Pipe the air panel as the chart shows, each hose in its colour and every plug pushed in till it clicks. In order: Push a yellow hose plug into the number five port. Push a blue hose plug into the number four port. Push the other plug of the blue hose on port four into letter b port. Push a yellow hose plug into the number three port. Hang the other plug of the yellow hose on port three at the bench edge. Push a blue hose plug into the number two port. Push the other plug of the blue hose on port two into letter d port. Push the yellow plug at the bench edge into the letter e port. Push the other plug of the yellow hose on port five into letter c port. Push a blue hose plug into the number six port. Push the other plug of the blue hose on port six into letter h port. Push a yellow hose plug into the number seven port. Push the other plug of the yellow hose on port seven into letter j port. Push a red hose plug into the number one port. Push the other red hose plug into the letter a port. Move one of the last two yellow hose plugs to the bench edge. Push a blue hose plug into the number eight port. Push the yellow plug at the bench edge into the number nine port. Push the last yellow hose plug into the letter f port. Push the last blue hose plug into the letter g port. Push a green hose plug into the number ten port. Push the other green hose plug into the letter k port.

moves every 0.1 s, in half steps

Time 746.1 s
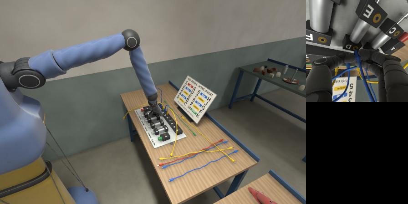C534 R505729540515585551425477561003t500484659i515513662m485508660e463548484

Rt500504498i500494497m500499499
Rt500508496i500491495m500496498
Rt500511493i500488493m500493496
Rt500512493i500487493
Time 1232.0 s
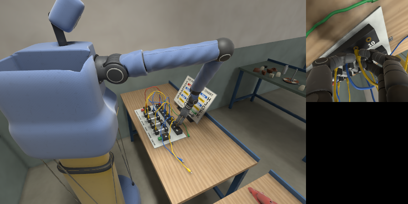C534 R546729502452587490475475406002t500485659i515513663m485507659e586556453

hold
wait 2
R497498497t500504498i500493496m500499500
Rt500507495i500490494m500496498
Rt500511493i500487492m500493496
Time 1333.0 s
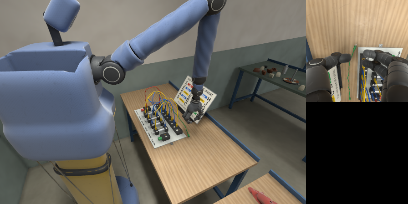C534 R572696473500600499407499464029t500474658i515525660m485525660e562501450

B502493500
hold
hold
hold
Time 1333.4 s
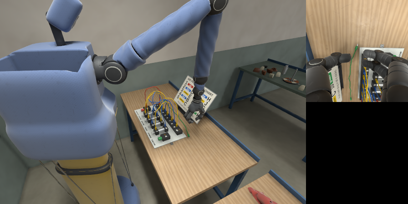C534 R574696474500600499407500464029t500474658i515525660m485525660e564501451

R496512505
R494530515
R492548525
R491562533
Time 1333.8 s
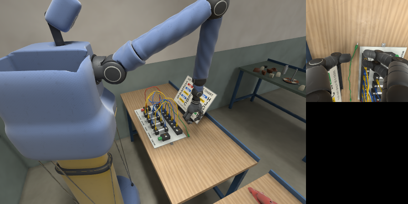C534 R573701477500600499407499464029t500474658i515525660m485525660e567507452

R484578543
R480588548503500499500
R482580544
R483566536
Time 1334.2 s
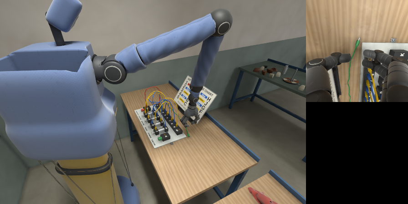C534 R570719486499600500407499464029t500474658i515525660m485525660e576527455

R487546527
R491532518
R496514509
hold
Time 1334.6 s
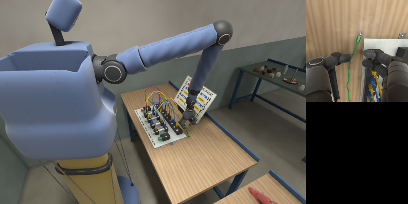C534 R569727491500600500407500464029t500474658i515525660m485525660e580536455

hold
hold
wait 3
R499510487
R501522477500498500500
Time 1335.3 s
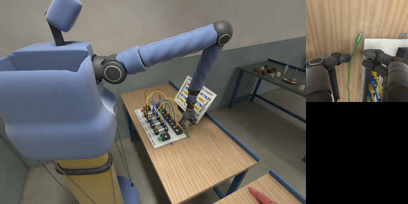C534 R569727490500600500407500464029t500474658i515525660m485525660e580537455

R502538468500496500500
R505548467500494500500
R503556471500494500500
R501556481501494498500
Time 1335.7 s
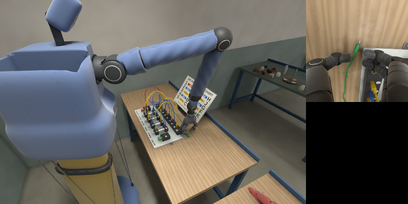C534 R570738484499600500408499461029t500474658i515525660m485525660e582545456

R500544489501496498500
R498530495
R498516499
R496510498
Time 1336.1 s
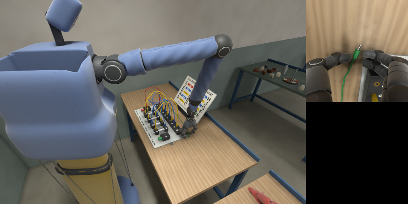C534 R570745483500600500409500459028t500474658i515524659m485524659e584552456

R498510499m500501501
Rm500502502
Rm500503503
Ri500502503m500503504
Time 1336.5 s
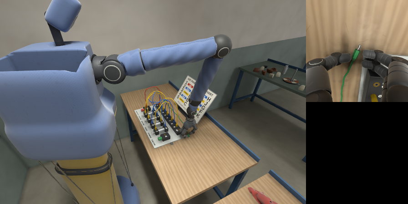C534 R570745483499600500409499459027t500474658i515524658m485523658e584553456

R500506500t500504500i500499503m500499503
R500502500t500505500i500497502m500498502
R500500500t500505500m500497502
R500500500t500504500i500496501m500497501
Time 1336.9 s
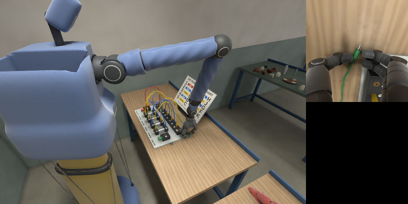C534 R570745483499600500409499459021t500478658i515521659m485522659e584552456

Ri500496501m500497501
Rt500503500i500496500m500497501
Rt500503500i500496500m500497501
Rt500503500i500496500m500497501
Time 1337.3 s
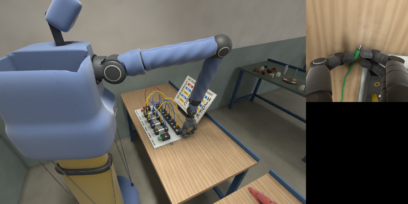C534 R570745483500600500409500459014t500481659i515517659m485518659e584552456

Rt500498500i500501501m500497502
Rm500497501
Rm500497501
R500498494m500496501
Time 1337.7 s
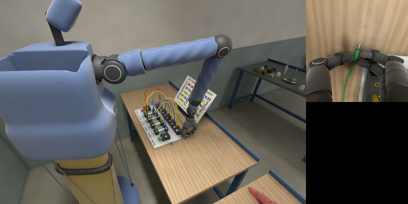C534 R570745483500600500409500459013t500480659i515517660m485514659e584552456

R505498487m500496501
R513498479i500501500m500496501
R519498473m500496501
R524498467t500503499i500498499m500500499
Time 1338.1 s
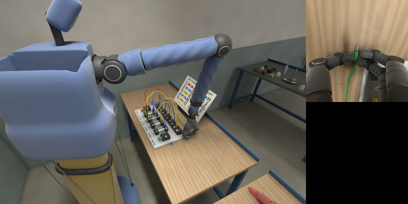C534 R573745480500600500409500459011t500479659i515518660m485509660e583551456

R527496466t500506498i500496498m500499498
R524496467t500505499i500496499
R519496473t500502499i500498500m500498499
R511496483t500502499
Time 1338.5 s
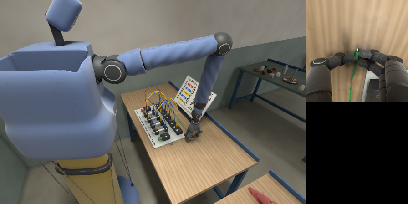C534 R578745474500600500409500459008t500482658i515515659m485511660e583549456

Ri500499500m500496498
hold
Rt500503499
Rt500502499m500497499
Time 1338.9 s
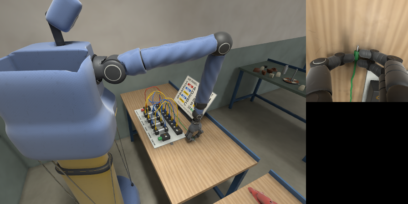C534 R579745473500600500409500459008t500482658i515514659m485511660e583549456

Rt500501500m500499500
Rt500499500i500501500m500501500
Rt500497500i500503500m500502500
Rt500496500i500504500m500504500
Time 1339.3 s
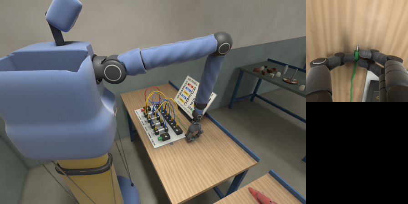C534 R579745473500600500409500459010t500481659i515515659m485511660e583549456

Rt500493500i500508501m500512500
Rt500495500
hold
Ri500502500
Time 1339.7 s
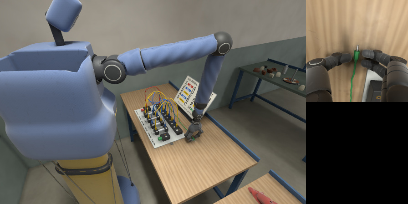C534 R579745473500600500409500459025t500475659i515522660m485522660e583549456

hold
hold
hold
Rt500501500
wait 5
R497504501500504500500
R497508503500510500500
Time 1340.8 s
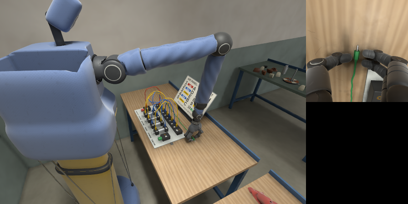C534 R579746473500600500408500461025t500475659i515523660m485523660e583550456

R497510503500512500500
R497506501500510500500
R497504501
R497504501
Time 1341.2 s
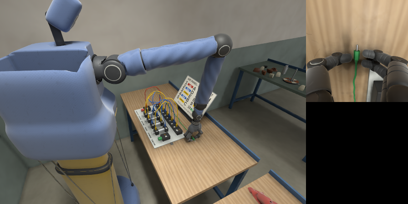C534 R579747474500600500406500466025t500476658i515523660m485523660e583551456

hold
Rm500501501
Rt500499501
Ri500501501
Rt500503501i500496501m500497501
Rt500504501m500496501
Rt500504500i500495500m500496500
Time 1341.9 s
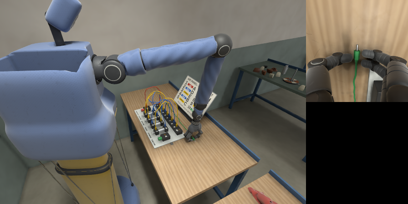C534 R579747474500600500406500466020t500478658i515521660m485521660e583551456

Rt500504500i500495500m500495500
Ri500495500m500495500
Ri500495501
Rt500503501i500496501m500496501
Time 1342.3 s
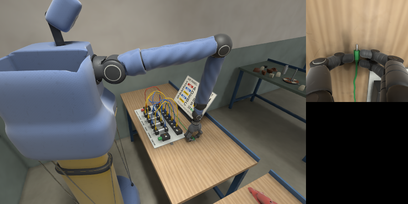C534 R579747474500600500406500466013t500481658i515516660m485516659e583552456

Rt500498501i500501501m500496501
Ri500502500m500496500
Rm500495500
hold
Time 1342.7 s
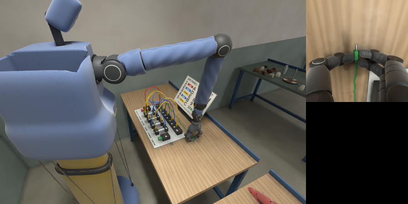C534 R579747474500600500406500466011t500481658i515516660m485512659e583552456

Rt500502500i500499500m500499500
Rt500506498i500496499m500498499
Rt500509496i500493497m500495497
Rt500509496i500492497m500494497
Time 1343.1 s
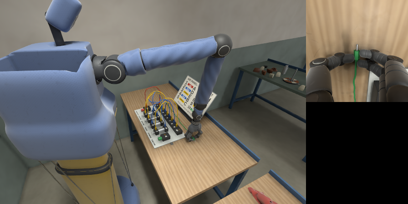C534 R579747474500600500406500466008t500482658i515515659m485511659e583552456

hold
hold
hold
Rt500508496
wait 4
R496498498
R496492498
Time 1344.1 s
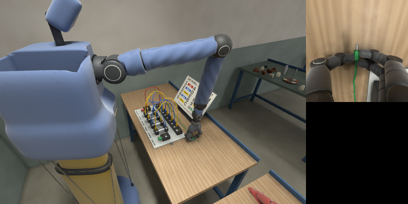C534 R579747474500600500406500466007t500483658i515514659m485511659e583552456

R496484498
R498478499
R499484497
hold
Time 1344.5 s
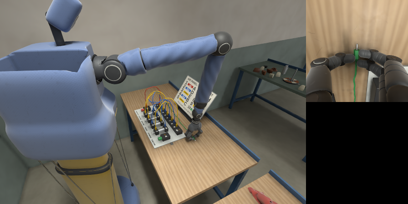C534 R579744474500600500406500466005t500484657i515513659m485510659e583549456

Rt500508496i500493497m500493497
hold
hold
hold
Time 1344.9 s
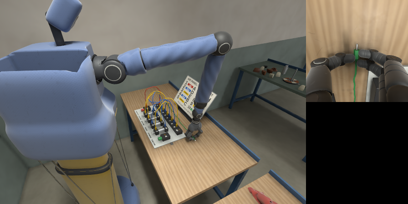C534 R579744474500600500406500466005t500484658i515513659m485510660e583549456

R504482491
R511464483
R520444472
R527432461
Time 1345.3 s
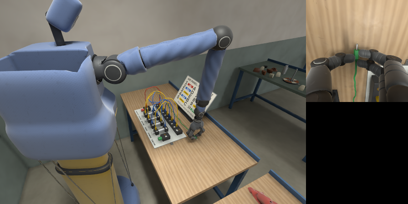C534 R582736470500600500406500466005t500484658i515513659m485510660e581542456

R536416448
R539404440
R544398436
R544398436
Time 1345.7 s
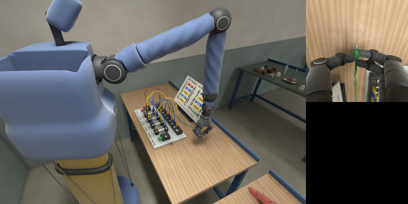C534 R591717458500600500406500466005t500484658i515513659m485510660e575523457

R542398435
R540398434
R540398434
R539398436
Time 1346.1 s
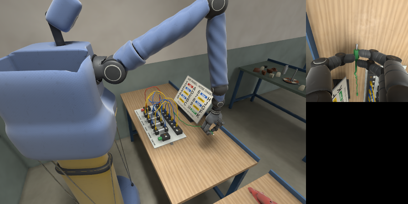C534 R600696445500600500406500466005t500484658i515513659m485510660e566506456

R538396438502494501500
R537396442500486500500
R533396445500478500500
R531396450500472500500
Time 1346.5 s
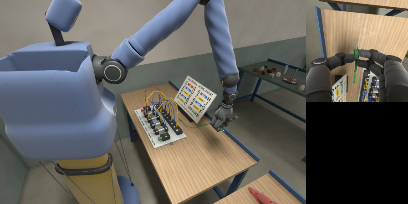C534 R607675433500600500411501455005t500484658i515513659m485510660e557491455

R529394456500466500500
R526392459499462502500
R522392462499458502500e466464519
R520392467502458501500e466468519
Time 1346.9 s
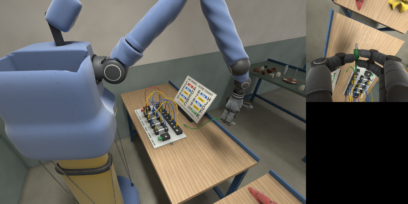C534 R613653425500600500427500432005t500484658i515513659m485510660e547480458

R516392472502456501500e467468517
R511390474499456502500
R507388477499454502500
R503390482502454501500
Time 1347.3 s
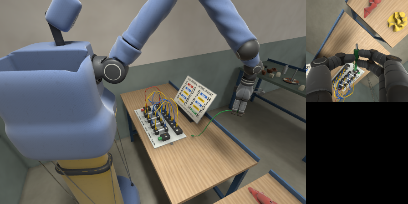C534 R615631420500600500453500412005t500484658i515512659m485510660e537471462

R497390481502454501500e465476518
R490390481500456500500e476492553
R477392478500456500500e488510583
R460400475499456502500e501524593
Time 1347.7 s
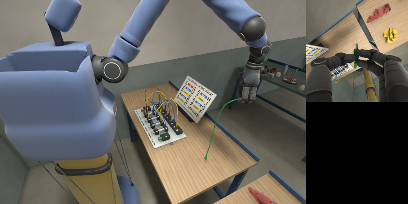C534 R612608416501600500484500401005t500484658i515512659m485510660e528467474

R435420469501458503500e512540591
R414444461501462503500e528556589
R398472454501466503500e547576582
R393490450501468503500e560586565
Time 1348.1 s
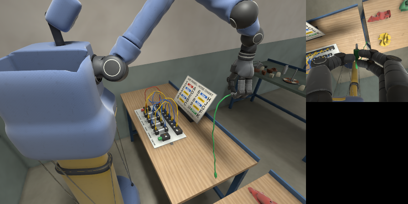C534 R595598409501600499511499401005t500484658i515512659m485510660e530477496

R402502454503474503500e553566535
R417506460503482503500e535534505
R437508468501490503500
R453506477
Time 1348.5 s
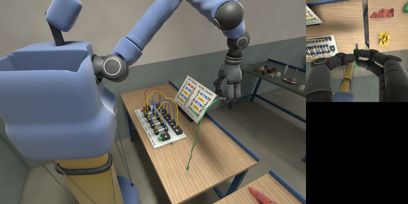C534 R580600402501600500523500403005t500484658i515512659m485510660e536485501

R475500488
hold
hold
hold
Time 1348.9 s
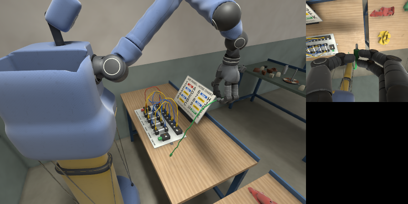C534 R578600401500600500523500403005t500484658i515512659m485510660e537485501

R497498497
R495498496
R493498495
R493500495
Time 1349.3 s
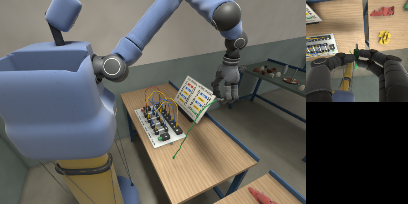C534 R578600401500600500523500403005t500484658i515512659m485510660e537485501

hold
R497498497
hold
hold
